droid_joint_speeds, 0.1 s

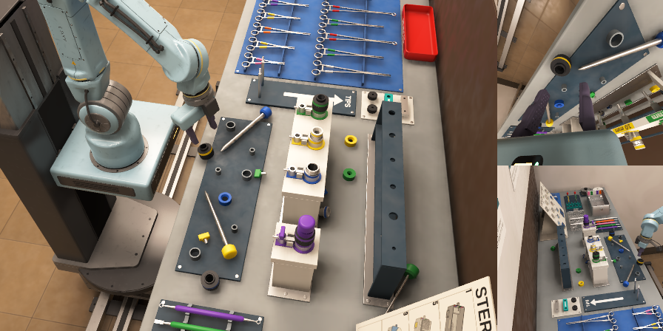R joints -3 -8 -13 136 -10 44 11, 360 -55 85, 23 0 -97, 56 82 14, 49. Torso joints 413. Base. Camera 606 -826 917, -12 62 -77, 98 19 0

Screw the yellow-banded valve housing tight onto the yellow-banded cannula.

[-0.04, 0.04, -0.10, 0.28, 0.19, -0.44, -0.28, 0.32, 0.001, 0.000, 0.000, 0.00]
